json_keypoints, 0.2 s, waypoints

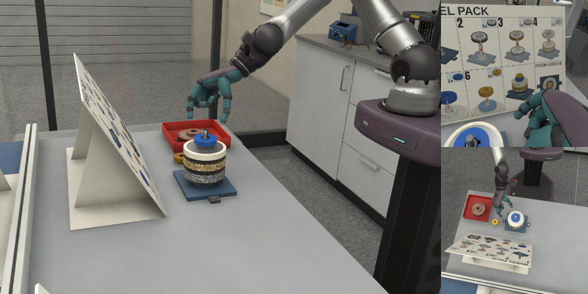R 546 -146 156, 32 41 -86, 79 -62 -1, 45, tips 15 6 125, 15 88 125, 6 44 74, -10 41 65, -21 39 59. Base. Camera 935 792 504, -38 -84 -39, -92 40 5
{"arm": {"points": [508.6, -195.1, 258.6, 520.8, -125.7, 156.2, 572.0, -165.9, 155.7], "thumb": [15.0, 5.6, 124.6], "index": [14.8, 87.8, 125.4], "middle": [6.4, 43.6, 73.8], "ring": [-10.1, 40.7, 65.1], "little": [-21.3, 39.1, 58.7]}, "base": [0.0, 0.0, 0.000]}

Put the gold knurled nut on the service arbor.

{"arm": {"points": [530.8, -211.9, 246.5, 526.4, -156.4, 135.4, 582.0, -190.0, 135.4], "thumb": [14.9, 5.8, 124.6], "index": [14.9, 87.7, 125.4], "middle": [6.4, 43.5, 73.4], "ring": [-10.1, 40.8, 65.2], "little": [-21.0, 39.5, 59.4]}, "base": [0.1, 0.0, 0.000]}
